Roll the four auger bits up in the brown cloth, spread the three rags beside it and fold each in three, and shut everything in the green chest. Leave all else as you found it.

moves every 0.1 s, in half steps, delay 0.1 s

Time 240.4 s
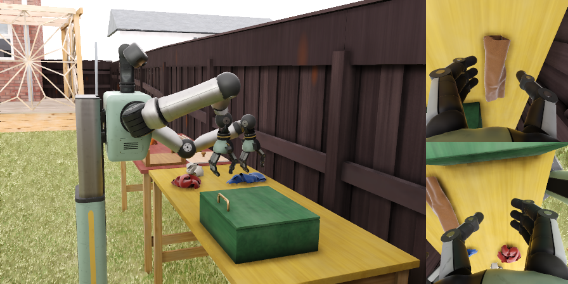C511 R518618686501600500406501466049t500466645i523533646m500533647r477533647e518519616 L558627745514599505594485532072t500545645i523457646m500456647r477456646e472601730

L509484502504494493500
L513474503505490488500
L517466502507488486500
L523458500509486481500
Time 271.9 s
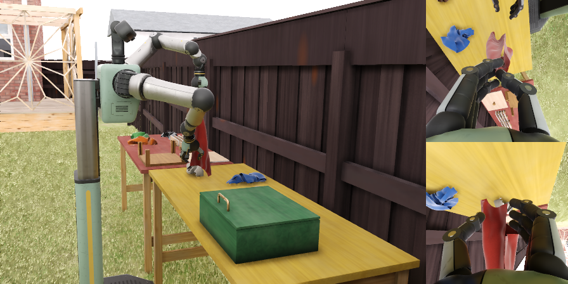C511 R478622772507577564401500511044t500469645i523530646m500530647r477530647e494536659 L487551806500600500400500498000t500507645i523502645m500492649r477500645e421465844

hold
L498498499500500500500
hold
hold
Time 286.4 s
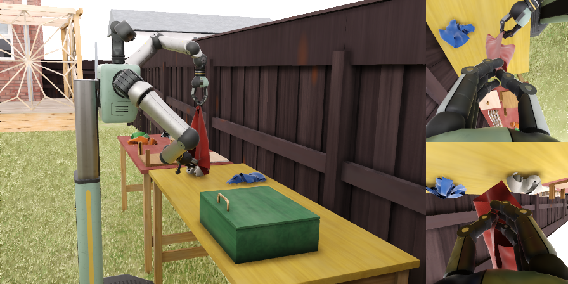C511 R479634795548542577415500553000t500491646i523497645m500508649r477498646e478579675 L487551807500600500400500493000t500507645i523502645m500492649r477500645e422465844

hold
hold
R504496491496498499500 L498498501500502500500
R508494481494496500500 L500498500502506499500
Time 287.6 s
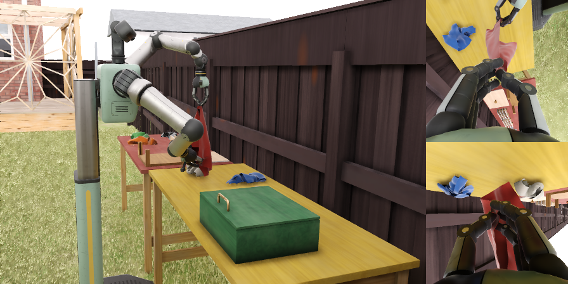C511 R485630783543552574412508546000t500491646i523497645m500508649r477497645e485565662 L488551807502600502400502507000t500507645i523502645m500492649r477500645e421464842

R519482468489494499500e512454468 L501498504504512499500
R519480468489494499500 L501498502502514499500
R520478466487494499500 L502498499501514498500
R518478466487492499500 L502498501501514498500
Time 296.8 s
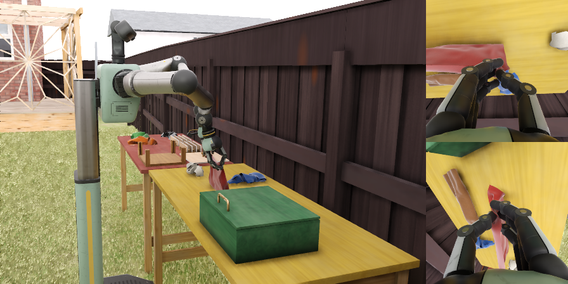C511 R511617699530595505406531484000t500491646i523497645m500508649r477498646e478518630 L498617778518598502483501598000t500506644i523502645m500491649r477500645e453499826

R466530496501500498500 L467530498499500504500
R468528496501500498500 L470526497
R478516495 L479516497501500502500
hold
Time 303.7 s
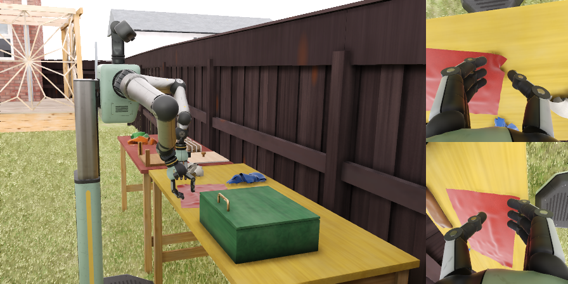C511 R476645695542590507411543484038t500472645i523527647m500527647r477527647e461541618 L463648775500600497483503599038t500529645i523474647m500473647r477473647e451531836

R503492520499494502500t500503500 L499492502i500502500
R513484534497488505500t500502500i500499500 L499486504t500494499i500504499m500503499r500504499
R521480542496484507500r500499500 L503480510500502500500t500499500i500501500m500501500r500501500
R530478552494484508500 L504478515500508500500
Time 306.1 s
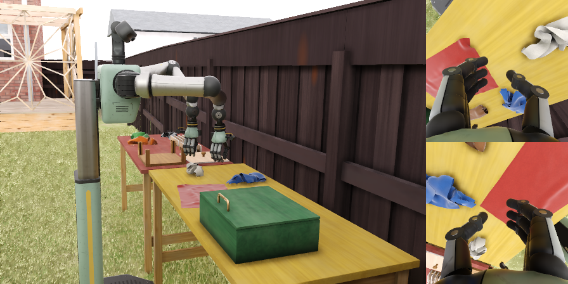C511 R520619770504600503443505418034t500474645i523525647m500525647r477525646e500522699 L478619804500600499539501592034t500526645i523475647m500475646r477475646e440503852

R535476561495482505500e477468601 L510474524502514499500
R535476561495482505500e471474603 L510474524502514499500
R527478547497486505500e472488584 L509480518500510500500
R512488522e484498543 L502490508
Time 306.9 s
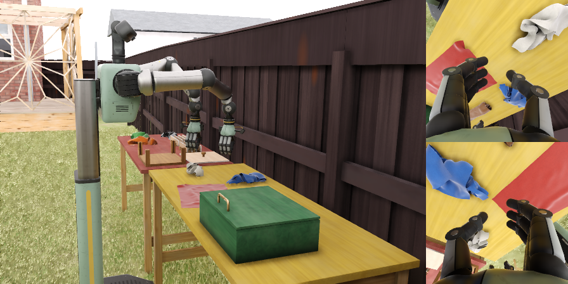C511 R526614782499600500454499411034t500474645i523525647m500525647r477525646e495516720 L480614808500600499546501589034t500526645i523475647m500475646r477475647e437499853

hold
R499500496
hold
hold
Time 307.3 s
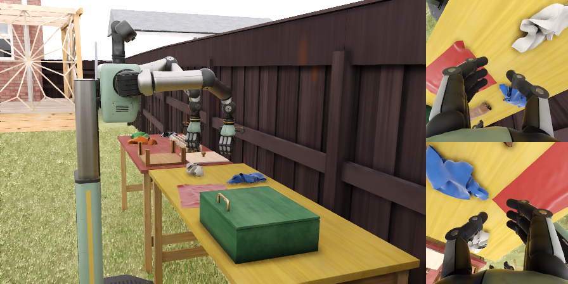C511 R526615782500600500454499411034t500474645i523525647m500525647r477525646e495516720 L480614809500600499546501589034t500526645i523475647m500475646r477475646e437499853

hold
B500498501
B498492506
B496484513
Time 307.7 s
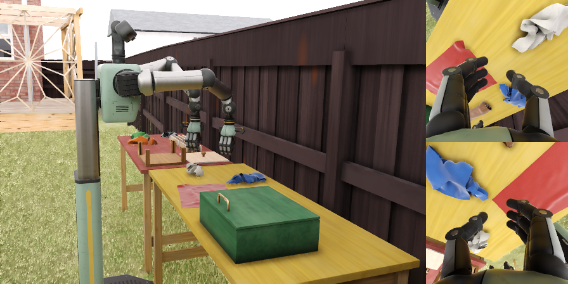C511 R526615782500600499454499411034t500474645i523525647m500525647r477525646e495516719 L480614809500600499546501589034t500526645i523475647m500475646r477475646e437499852

B495476520
B493468525
B491460531
B490453536
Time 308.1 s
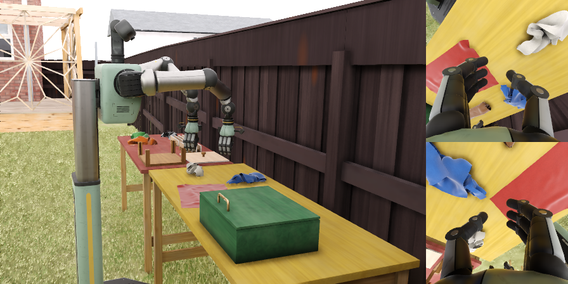C511 R525615779500600500461499408034t500474645i523525647m500525647r477525646e498516714 L476614802500600499539501592034t500526645i523475647m500475646r477475646e430499843

B490446542
B489441546
B488437550
R499498496 B487434552
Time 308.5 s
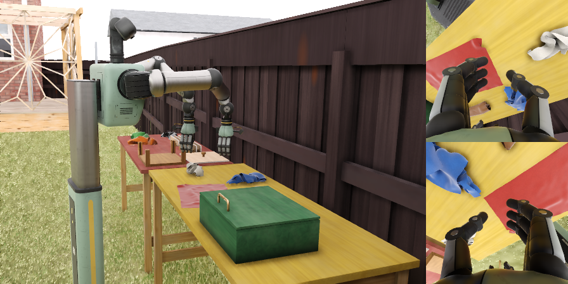C511 R522615774500600499474499404034t500474645i523525647m500525647r477525646e505516706 L471614790500600499526501597034t500526645i523475647m500475646r477475647e420499824

B487432554
B487430555
B487431555
B487431555
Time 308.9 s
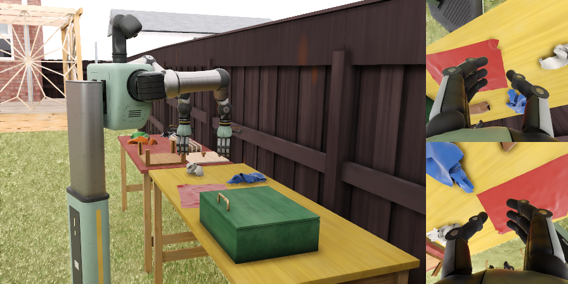C511 R520614767500600500490499400034t500474645i523525647m500525647r477525646e514516698 L467614775500600499510501600034t500526645i523475647m500475646r477475647e411499800

B488435552
B488437549
B489442546
B490447542
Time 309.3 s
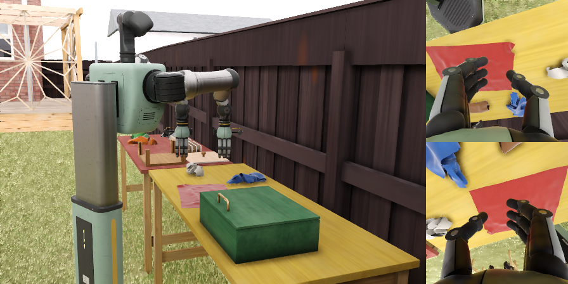C511 R520615761500600500505500400034t500474645i523525647m500525647r477525646e524516692 L466614760500600499495501600034t500526645i523475647m500475646r477475646e407499777

B491453537
B491458533
B492466527
B494474521
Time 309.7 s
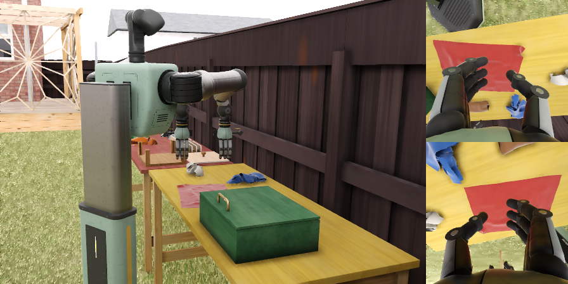C511 R520615757500600500515500401034t500474645i523525647m500525647r477525646e531516688 L467614751500600499485501599034t500526645i523475647m500475646r477475646e406499762

B496483513
B498491507
hold
hold
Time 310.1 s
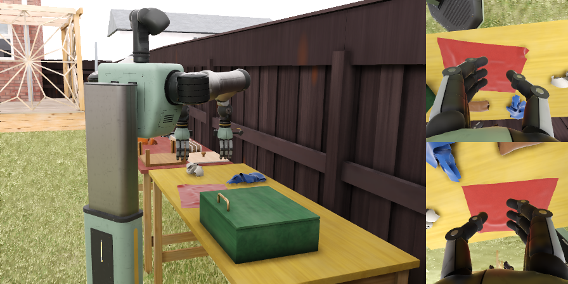C511 R520615755500600500518500402034t500474645i523525647m500525647r477525646e533516687 L467614748500600499482501598034t500526645i523475647m500475646r477475646e406499758

hold
hold
hold
hold
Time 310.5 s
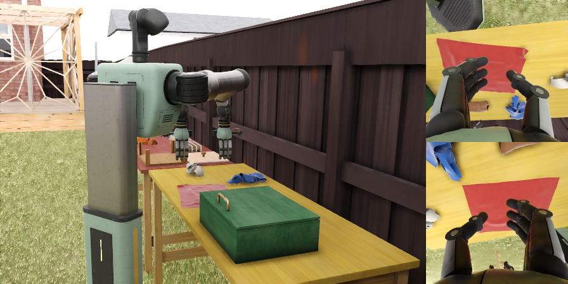C511 R520615756500600499518499402034t500474645i523525647m500525647r477525646e533516687 L466614749500600499482501598034t500526645i523475647m500475646r477475647e406499758

hold
hold
hold
hold
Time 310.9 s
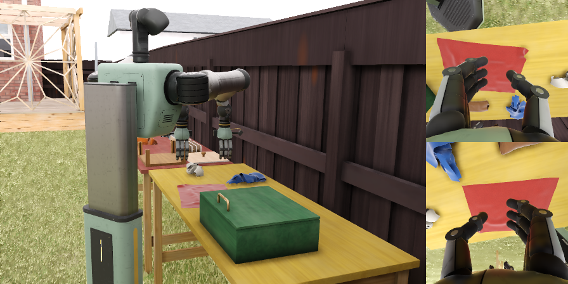C511 R520615756500600499518499402034t500474645i523525647m500525647r477525646e533516687 L467614749500600499482501598034t500526645i523475647m500475646r477475646e406499758

R499502496 L499502496
R499514496e495522503 L499516496e504520499
R501532496e495538503 L499532498e502538499
R501546498e495550503 L500544500e502550501
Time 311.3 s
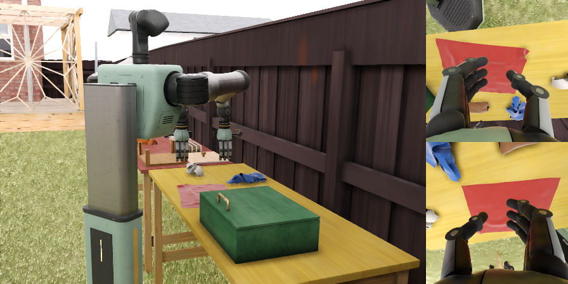C511 R520619755500600499518499402034t500474645i523525647m500525647r477525646e533520687 L466618749500600499482501598034t500526645i523475647m500475646r477475646e406503758

R500552500e493552506 L502552499e507552502
R499546496e493548504 L499548498e506548500
R498542494e495546503 L499540496e502544499
R499540496e495546503 L499538496e502544499
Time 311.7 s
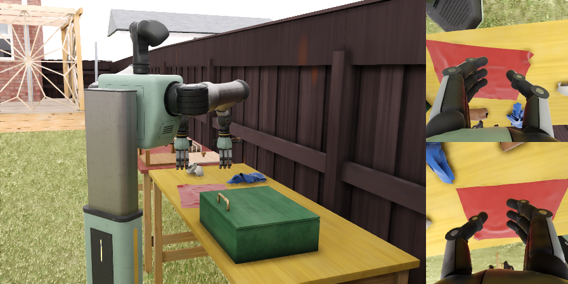C511 R520629756500600499518499402034t500474645i523525647m500525647r477525646e533530688 L467629749500600499482501598034t500526645i523475647m500475646r477475646e406513758

R499540496e495548503 L499540496e502546499
R499528498e496540501 L499530498e499538498
R499514498 L499514498
R499502496
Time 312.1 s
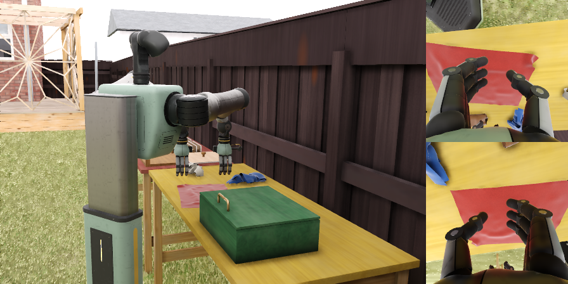C511 R520636756500600499518499402034t500474645i523525647m500525647r477525646e533537687 L467636749500600499482501598034t500526645i523475647m500475646r477475646e406520758

hold
L499500496
hold
Rt500499500 Li500499500
R500512500 L501512502
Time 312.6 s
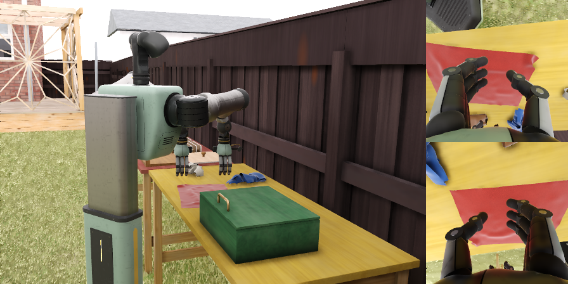C511 R520636756500600499518500402034t500474645i523525647m500525647r477525646e533537687 L467635749500600499482501598034t500526645i523475647m500475646r477475646e406520758

R499526504 L502526506
R500534506498502499500 L503534510498502501500e506540509
R500536506 L504536509498502499500e501548510
R498536507 L503538510e502544508
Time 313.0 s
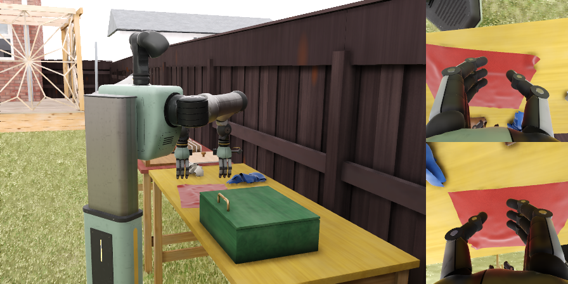C511 R520641757500600498517498401035t500473645i523525647m500525647r477525646e529542690 L467641751500600498483502599034t500526645i523475647m500475646r477475646e406527759

R499536504498500501500 L502536508498500499500
R499532504 L502532508
R501532504499500498500 L502532506500502500500
R501528502 L503528503500502500500
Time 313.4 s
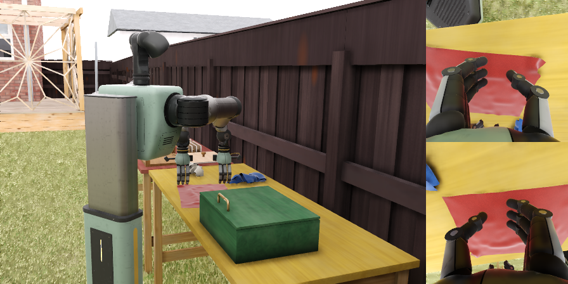C511 R520650759500600497517497401035t500473645i523525647m500525647r477525646e523548693 L468649753501600497483503598034t500526645i523475647m500475646r477475646e407533760

R499524498 L502524501
R499520498 L500522500
R499520496 L499520498
R499518496 L499518498
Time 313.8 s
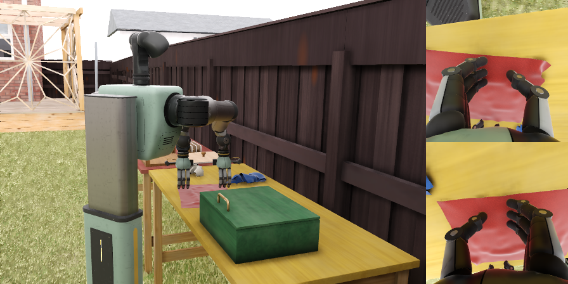C511 R520655760501600497517497401035t500473645i523525647m500525647r477525646e520552694 L468655754500600496484504599034t500526645i523475647m500475646r477475646e409537760

R501518496 L499518496
R501512496 L499512498
R501502496 Le502512499
hold
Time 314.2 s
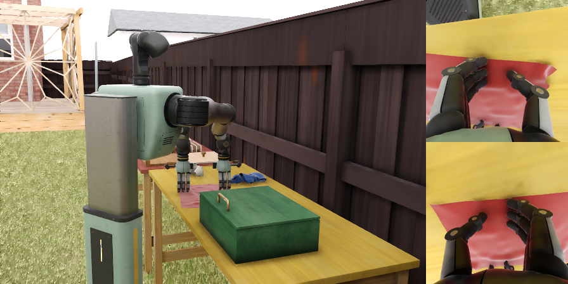C511 R520659760501600497517497401035t500473645i523525647m500525647r477525646e519554694 L468658754500600497484503599034t500526645i523475647m500475646r477475647e409539760

L499498496
hold
R499498496
hold
L503498495
hold
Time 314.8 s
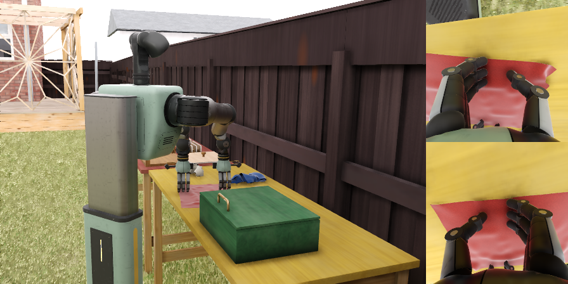C511 R520659760501600497517497401035t500473645i523525647m500525647r477525646e519554694 L468658754501600497484503599034t500526645i523475647m500475646r477475646e409539760

hold
L499498498
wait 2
R500500494 L499500498
R500502494 L499502498
R499504496 L499504498
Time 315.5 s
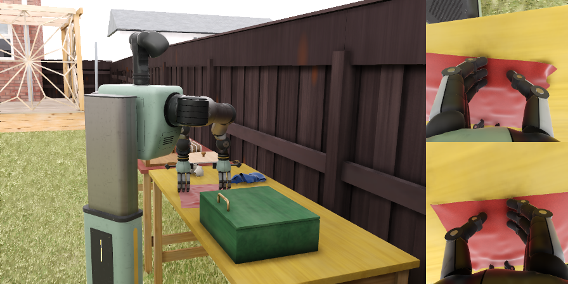C511 R520659760501600497517497401035t500473645i523525647m500525647r477525646e519554694 L468658753501600497484503599034t500526645i523475647m500475646r477475646e409540760

R499504496 L501504496
R499504496 L501504496t500501500
hold
R500502494
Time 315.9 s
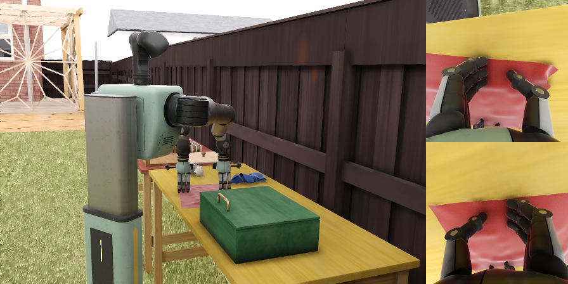C511 R520660760501600497517497401034t500473645i523525647m500525647r477525646e518555694 L468659753501600497484503599035t500527645i523475647m500475646r477475646e410540760

L499504498
Lt500501501
hold
hold
R500502494498502501500
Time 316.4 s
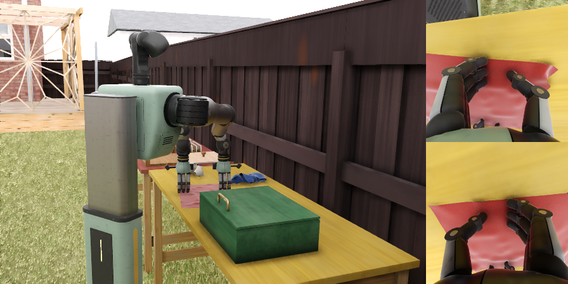C511 R520660760501600497517497401034t500473645i523525647m500525647r477525646e519555694 L468659753501600497484503599034t500527645i523475647m500475646r477475646e410540760

Rt500501500i500498500m500498500r500499500 Lt500500501i500502500m500501500r500501500
Rt500505500i500495500m500495500r500495500 L501502496t500496500i500506500m500504500r500505500
R500502492m500495500 L500502494
R501502489i500495500m500495500r500495500 Lt500495500i500506500m500504500r500505500
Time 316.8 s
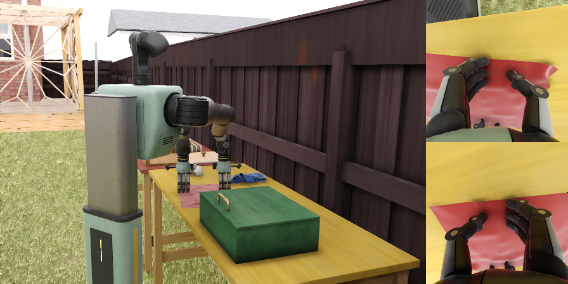C511 R520660760500600497516497401029t500475645i523522647m500522647r477522646e518555694 L468659753501600497484503599031t500526645i523479647m500477646r477478647e410540760

R501502487t500505500i500495500m500495500r500495500 L502502491i500506500m500504500r500505500
R501504487t500505500i500495500m500495500r500495500 L501502489t500495500i500506500m500504500r500505500
R501502487t500505500i500495500m500495500r500495500 Lt500495500i500506500m500504500r500505500
R501502487t500505500i500495500m500495500r500495500 L500502492t500495500i500506500m500504500r500505500
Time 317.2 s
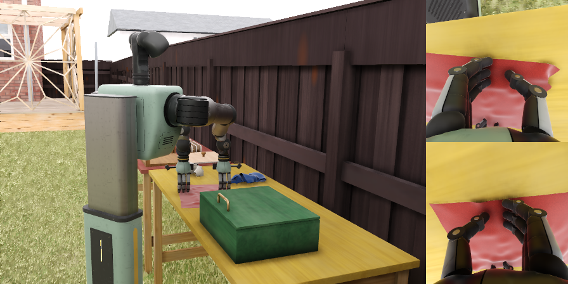C511 R520660759500600497516497401020t500478645i523516647m500516647r477516646e520555693 L469659753501600497484503599023t500522645i523485647m500482646r477484647e410540760

R501502489t500505500i500495500m500495500r500495500 L500502492t500495500i500506500m500504500r500505500
R501504489t500505500i500495500m500494500r500495500 L500502492t500495500i500506499m500504500r500505500
R501504489t500505500i500495500m500494500r500495500 L500502492t500495500i500506499m500504500r500505500
R501502489t500506500i500495500m500494500r500495500 L500504492t500495500i500506500m500504500r500505500
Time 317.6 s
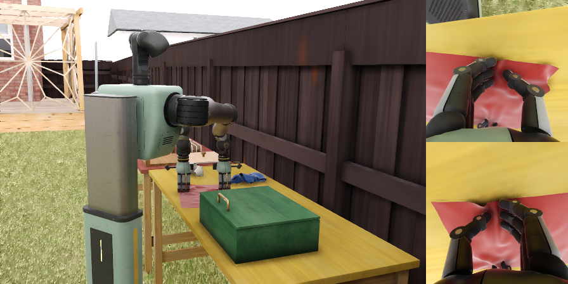C511 R520660758500600497516497401011t500482645i523511647m500511647r477511646e521554693 L469659752501600497484503599015t500518645i523492647m500486646r477489647e410540760

R501502489t500506500i500495500m500494500r500496500 L502502491t500495500m500504500r500505500
R501504489t500506500i500495500m500494500r500496500 Lt500495500i500505500m500504500r500505500
R501504489t500506500i500495500m500494500r500496501 L500504494t500494500i500506500m500504500r500505500
R501502489t500506500i500495500m500494500r500496501 L500502492t500494500m500504500r500505500
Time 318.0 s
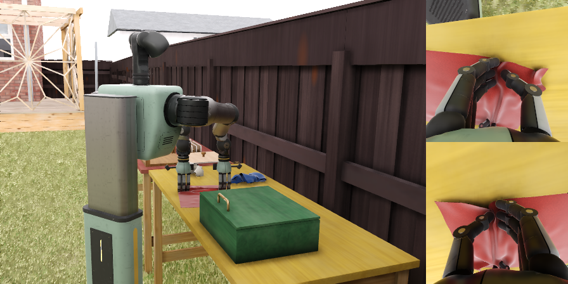C511 R520660757500600497516497401001t500486646i523505647m500505648r477506647e523554692 L469659751501600497484503599007t500515645i523497647m500491646r477495647e410540760

R501504489t500507499i500495500m500495499r500495500 Lt500494500m500504501r500505500
R500504492t500504498i500499499m500496498r500498499 Lt500494499m500505500
R500504492t500508496i500497498m500494497r500497498 Lt500494500m500505500
R500502494t500511495i500496498m500491496r500496498 L501504496t500493499m500507499
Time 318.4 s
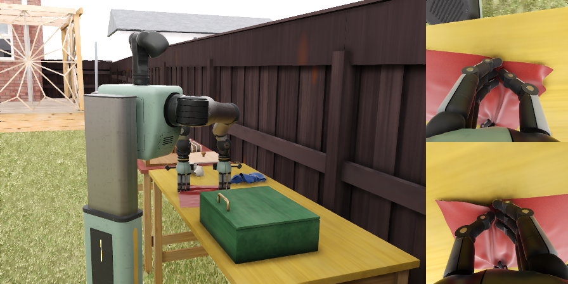C511 R520660757501600497516497401000t500487646i523501646m500504648r477502646e524554692 L469659751501600497484503599000t500511646i523500647m500493648r477499647e410540760

Lt500497499m500502499
R501502496t500511496 L500504494t500494497i500502499m500505498r500503499
L499502496t500491496i500503498m500507497r500504498
L499502496t500490496i500504498m500508497r500504498
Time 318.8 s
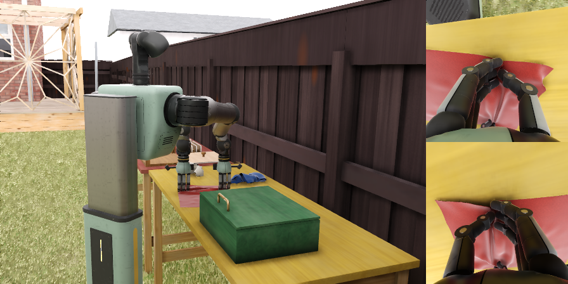C511 R520660757500600497516497401000t500488646i523498645m500505648r477499645e523554692 L469659750501600497484503599000t500510646i523501646m500493648r477501646e410540760

R500504494 Lt500490496
Rm500491497
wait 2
R502482485500500500500 L501480487
R504462476502500499500 L503458479502500501500
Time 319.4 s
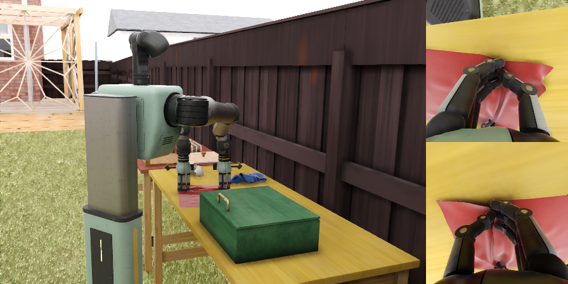C511 R520659756501600497516497401000t500488646i523498645m500505648r477499645e525552691 L469659750501600497484504599000t500509646i523504645m500493648r477502645e410540760

R507452471504500501500 L506452474504500501500
R504458468504500501500 L506460467504500501500
R504462466504500501500 L506464467504500501500
R505468465 L504468468504500501500
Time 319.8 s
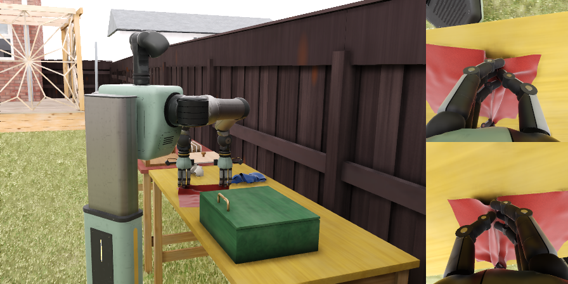C511 R521650751500600500516500401000t500490645i523498645m500506649r477499645e538545685 L470649744500600499484501599000t500509645i523504645m500492648r477503645e411534759

R505474465502500501500 L505474465504500501500
R505480464502500501500 L505480464
R506488461502500501500 L506488461502500501500
R506494461504500501500 L506494461504500501500
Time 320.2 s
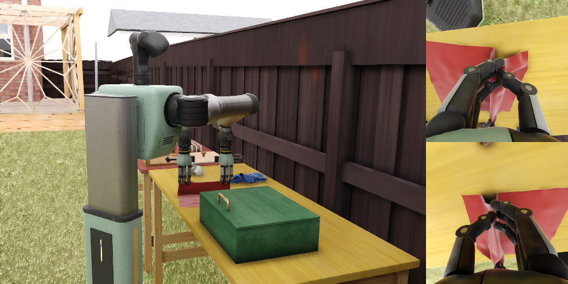C511 R522645743500600502516502401000t500490645i523498645m500506649r477499645e546541678 L471644737500600502484498599000t500508645i523504645m500492648r477503645e414532758

R505498457 L506498461504500501500
R507500457502500501500 L506498459504500501500e534498487
R507500457502500501500 L505500457
R505500457502500501500 L505500457504500501500
